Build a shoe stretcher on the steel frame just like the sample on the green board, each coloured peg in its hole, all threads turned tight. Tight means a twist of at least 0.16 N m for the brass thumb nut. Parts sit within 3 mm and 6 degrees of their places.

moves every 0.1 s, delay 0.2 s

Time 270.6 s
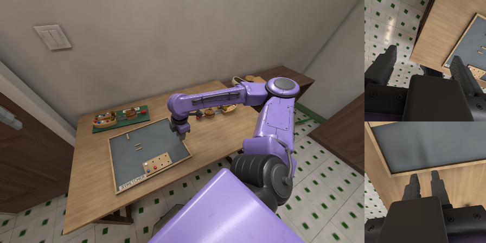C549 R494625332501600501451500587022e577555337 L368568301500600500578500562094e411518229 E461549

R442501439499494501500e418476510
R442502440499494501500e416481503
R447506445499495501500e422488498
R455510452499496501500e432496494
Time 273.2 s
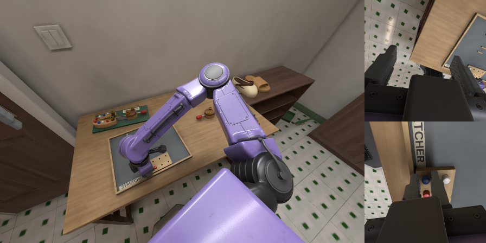C549 R462638299500600500442500581012e527549340 L368568301500600500578500562094e411518229 E461549

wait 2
R500492500e503500501
R501483500
R504470503
R510461509
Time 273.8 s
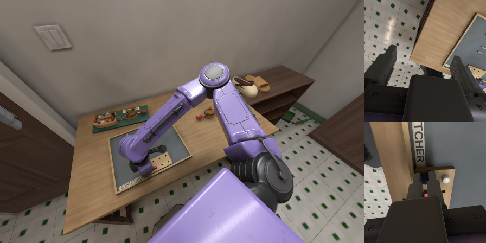C549 R462636299500600500442500581012e528549340 L368568301500600500578500562094e411518229 E461549

R525461521500499500500e546487503
R542468535
R555481546
R562491552500499499500e587518499
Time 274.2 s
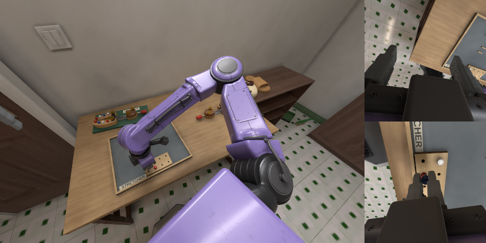C549 R469625305499600500441499581012e541545341 L368568301500600500578500562094e411518229 E461549

R564497552500498498500e586526492
R564500552500498498500e585535485
R564500552
R564501553500498499500
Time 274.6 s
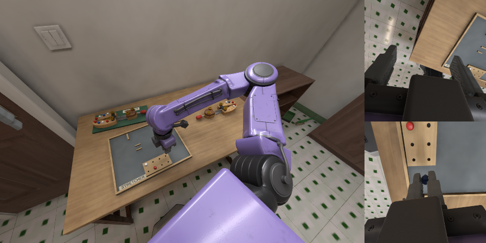C549 R488622321499600500440500580012e570552339 L368568301500600500578500562094e411518229 E461549

R565501553
R564501553
R564501553501498498500
R564502553
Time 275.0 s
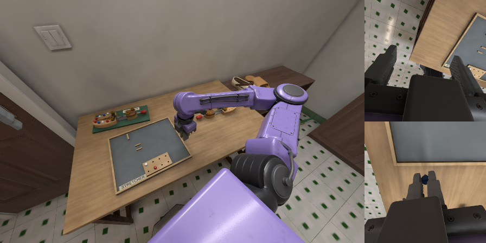C549 R509622338498600500439499579012e593566327 L368568301500600500578500562094e411518229 E461549

R564502553501498498500
R565501554
R565501554500498499500
R565501554
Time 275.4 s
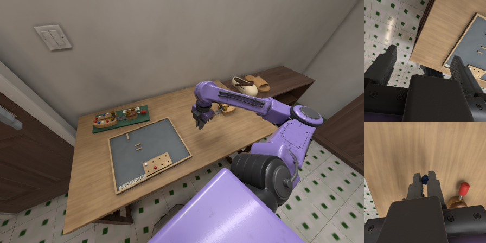C549 R529622355499600500437500578012e603577316 L368568301500600500578500562094e411518229 E461549

R565501553500498499500
R565501553
R565500553501499499500
R565500554501499499500
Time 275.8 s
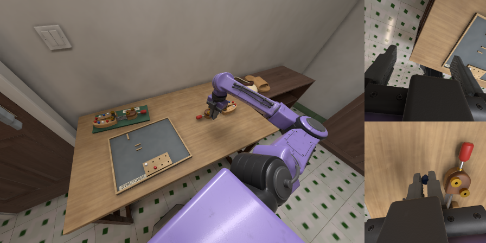C549 R550622372499600499436500577012e606582311 L368568301500600500578500562094e411518229 E461549

R565501554501498499500
R564503553
R558507548
R549511540
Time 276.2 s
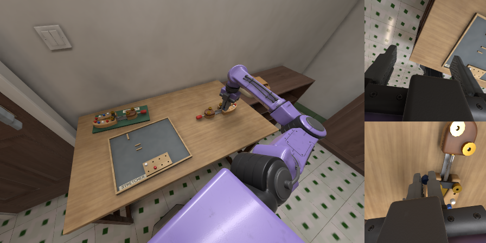C549 R571622390499600499434500575012e604580314 L368568301500600500578500562094e411518229 E461549

R535515529
R523517518
R512515509
R505510504
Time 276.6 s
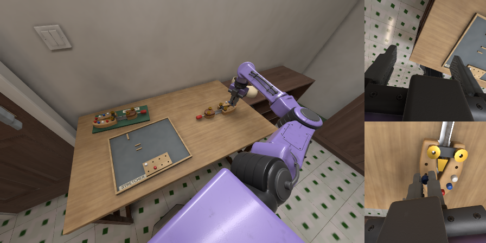C549 R584627400499600499434500575012e601576318 L368568301500600500578500562094e411518229 E461549

R502505501
hold
hold
hold
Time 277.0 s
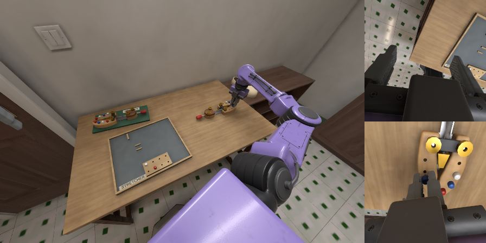C549 R585629401500600500434500575012e601576319 L368568301500600500578500562094e411518229 E461549

hold
R500501500
R500503500
R500505500
R500506500
R500506500
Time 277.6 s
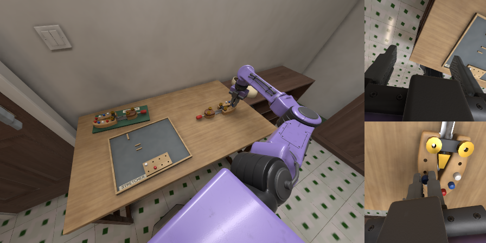C549 R585630401500600500434500575012e601576319 L368568301500600500578500562094e411518229 E461549

R500506500
R500506499
R500506499
R500506499
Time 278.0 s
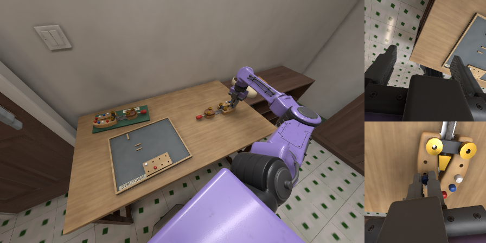C549 R585632401500600500434500575012e601576319 L368568301500600500578500562094e411518229 E461549

R500506500
R500506500
R500506500
R500505500
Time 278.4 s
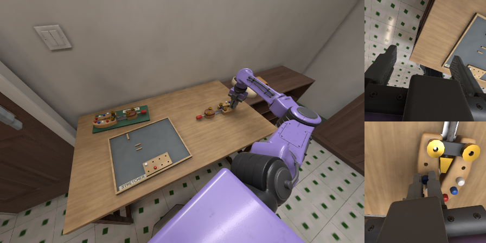C549 R585634401500600500434500575012e601576319 L368568301500600500578500562094e411518229 E461549

hold
hold
hold
R500501500500500500510
hold
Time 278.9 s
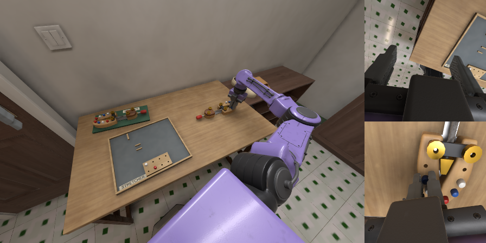C549 R585635401500600500434500575012e601576319 L368568301500600500578500562094e411518229 E461549

hold
hold
hold
hold
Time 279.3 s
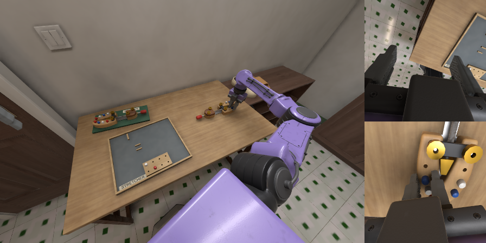C549 R585636401500600500434500575022e601576319 L368568301500600500578500562094e411518229 E461549

R500490500
R498480498
R490472492
R479472482
R464479469500501500500
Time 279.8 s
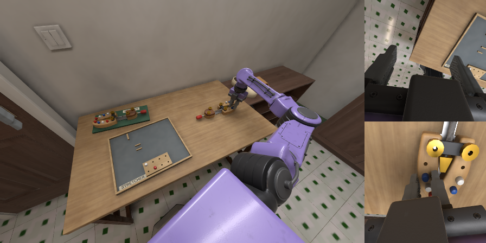C549 R585631400500600500434500575022e602577318 L368568301500600500578500562094e411518229 E461549

R451487457499502500500
R442494449499503500500
R438498446499504500500
R437499445499504500500
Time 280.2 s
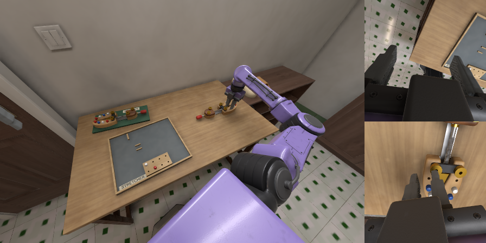C549 R571625389500600501435500576022e605581313 L368568301500600500578500562094e411518229 E461549

R437500445499504501500
R437500445499504501500
R436501445499504501500
R436500445499504501500
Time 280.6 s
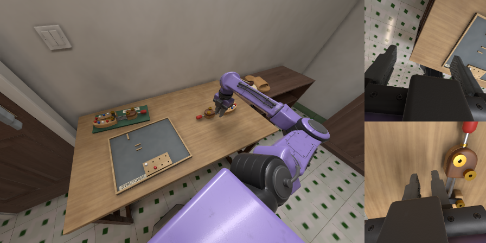C549 R551625372500600501439499579022e607582310 L368568301500600500578500562094e411518229 E461549

R436501444499504500500
R436500444499504501500
R437501444499504501500
R437500444499505501500
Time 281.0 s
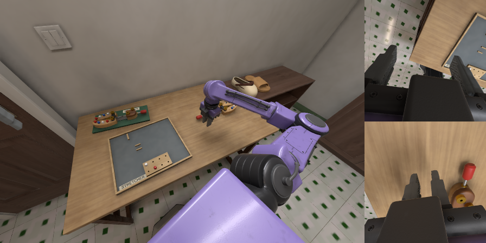C549 R530625355501600501443499582022e604577315 L368568301500600500578500562094e411518229 E461549

R437500445499505501500
R437500444499504500500
R437501444499504501500
R437501444499504501500
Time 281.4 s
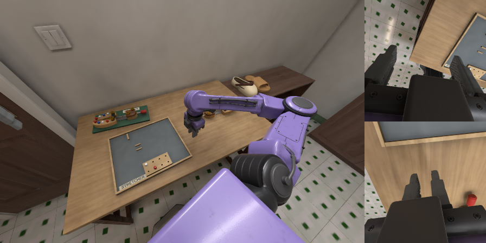C549 R510625337501600501447499585022e593566328 L368568301500600500578500562094e411518229 E461549

R437501444499504501500
R436501444499504501500
R437502445
R443505450499503501500e417477507
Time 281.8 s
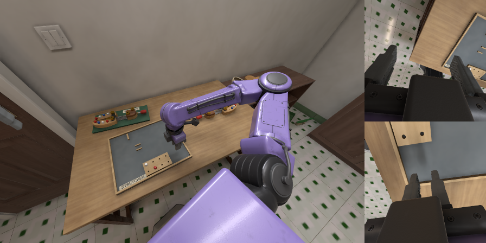C549 R489625320501600501451499587022e568551339 L368568301500600500578500562094e411518229 E461549

R451510456e428489502
R465515468498502501500
R478517479
R489515490
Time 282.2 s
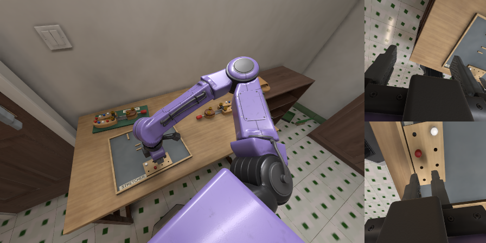C549 R473628305501600501453500588022e543545341 L368568301500600500578500562094e411518229 E461549

hold
R499505499500500501500
R500502499
hold
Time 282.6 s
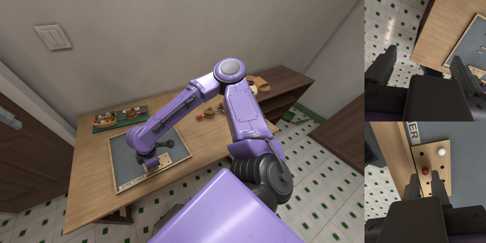C549 R470631303501600500454500589022e538546341 L368568301500600500578500562094e411518229 E461549

hold
hold
R500506500
R500513500
R500517500
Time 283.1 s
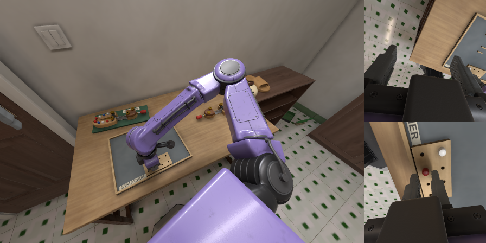C549 R470632303500600500454500589022e538547341 L368568301500600500578500562094e411518229 E461549

R499517500
R500512500
R500508500
hold
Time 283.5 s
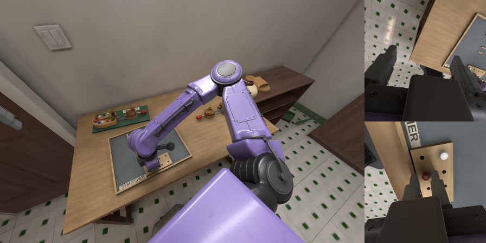C549 R469637303500600500454500589022e536549341 L368568301500600500578500562094e411518229 E461549

hold
hold
R500500500500500500478
hold
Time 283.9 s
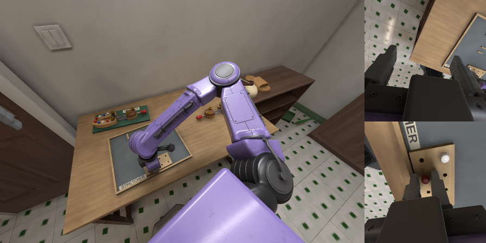C549 R469638303500600500454500589022e536549342 L368568301500600500578500562094e411518229 E461549

hold
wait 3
R500492500
R501483500e507494499
R504469504e516488498
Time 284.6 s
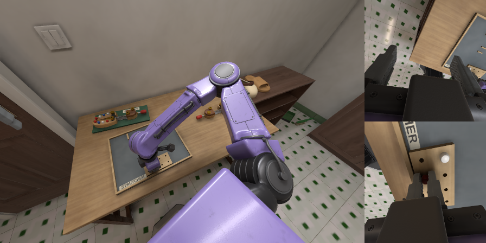C549 R470638303500600500454500589012e536549342 L368568301500600500578500562094e411518229 E461549

R510461510e527486498
R524461526e548490498
R538468541e568500498
R551481554e581514495
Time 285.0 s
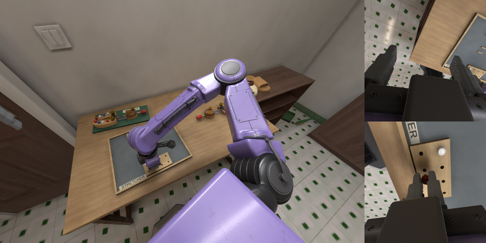C549 R471629305500600500454500589012e544545341 L368568301500600500578500562094e411518229 E461549

R557491560500501499500e584525490
R559498561500501499500
R559500562
R559501562
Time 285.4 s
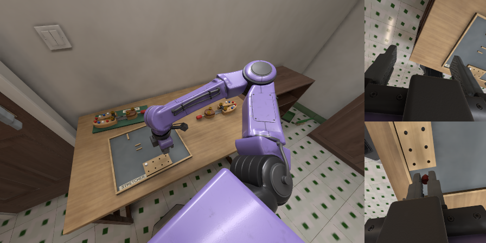C549 R487622321499600500454500589012e571552338 L368568301500600500578500562094e411518229 E461549

R559501562
R560501562501501498500
R560501562
R560501563
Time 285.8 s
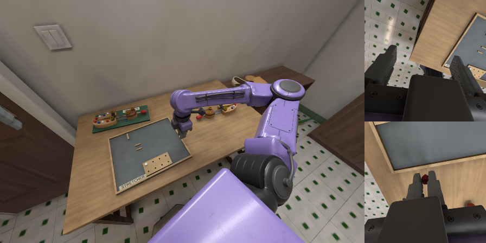C549 R505621341499600500454500589012e591564329 L368568301500600500578500562094e411518229 E461549

R559501563500501499500
R559502563
R560501563
R560501563501501499500
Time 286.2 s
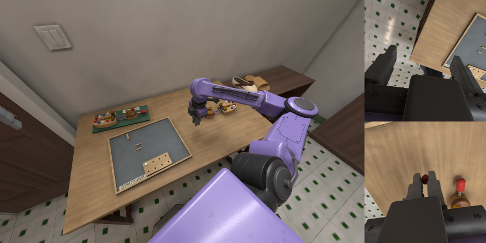C549 R525622361499600500455500590012e599572321 L368568301500600500578500562094e411518229 E461549

R560501562
R560501562501501499500
R560501562
R560501563501501499500
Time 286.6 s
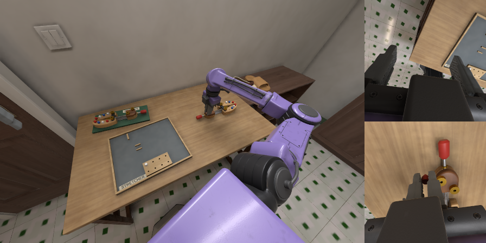C549 R544622381499600499456500590012e600574320 L368568301500600500578500562094e411518229 E461549

R559502562
R553506557
R546510548
R533515535
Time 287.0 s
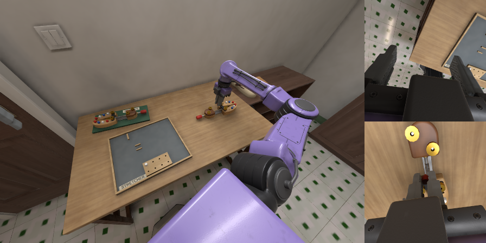C549 R563622401499600499457501590012e595568326 L368568301500600500578500562094e411518229 E461549

R521517522
R511515511
R505510505
R502505501
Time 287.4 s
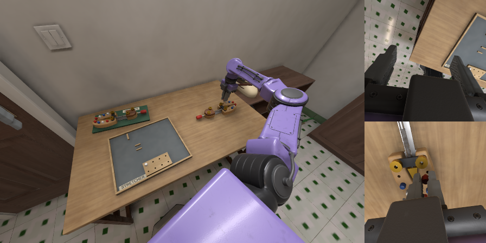C549 R573627412499600499457500590012e589564330 L368568301500600500578500562094e411518229 E461549

hold
hold
hold
R500500500
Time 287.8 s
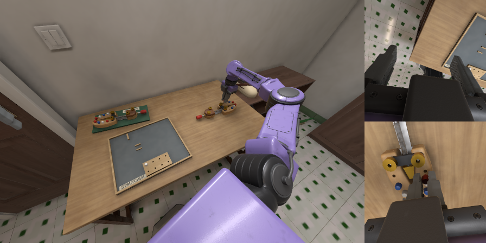C549 R574629413500600500457500590012e589565331 L368568301500600500578500562094e411518229 E461549

R500502500
R500504500
R500506500
R500507500
R500507500
R500506500
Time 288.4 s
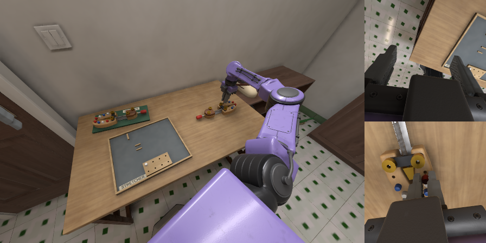C549 R574630413500600500457500590012e589565331 L368568301500600500578500562094e411518229 E461549

R500506500
R500506500
R500506500
R500506500
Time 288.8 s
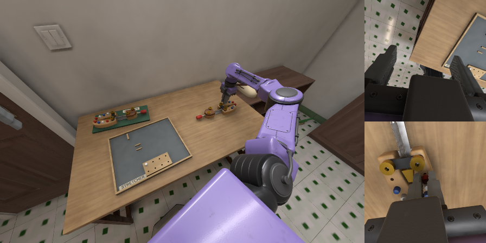C549 R574632413500600500457500590012e588565331 L368568301500600500578500562094e411518229 E461549

R500506500
R500505500
R500504500
hold
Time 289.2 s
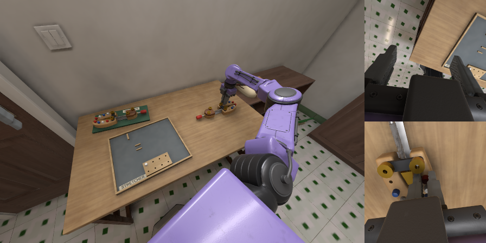C549 R574635413500600500457500590012e588565331 L368568301500600500578500562094e411518229 E461549

hold
hold
R500501500500500500510
hold
hold
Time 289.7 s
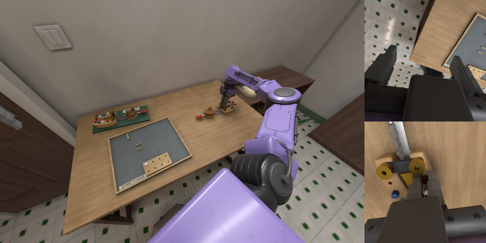C549 R574635413500600500457500590012e588565332 L368568301500600500578500562094e411518229 E461549

hold
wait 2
R500490500
R498480498
R490472491
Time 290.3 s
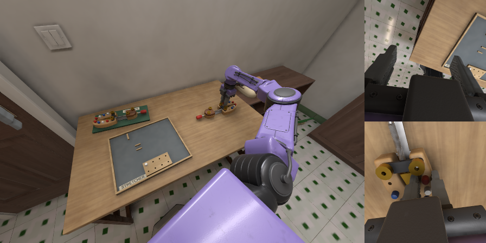C549 R574635413500600500457500590022e588565331 L368568301500600500578500562094e411518229 E461549

R479472480
R463480465
R450488454499501500500
R441495446
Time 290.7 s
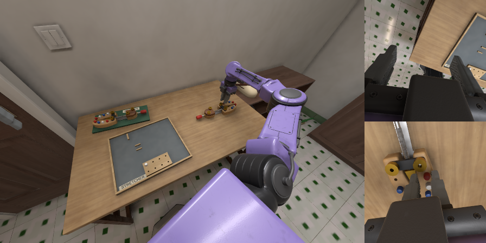C549 R570627410500600501457499590022e593566328 L368568301500600500578500562094e411518229 E461549

R438497442
R437499441
R438500440
R438500440
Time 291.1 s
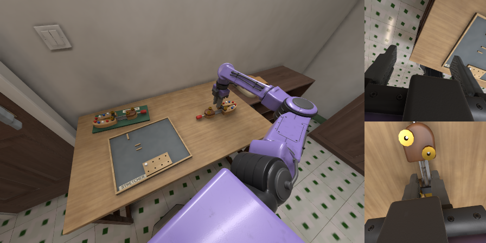C549 R552625393500600501458500591022e598572322 L368568301500600500578500562094e411518229 E461549

R437500440
R437500440499501500500
R437501441
R437501440e478477520
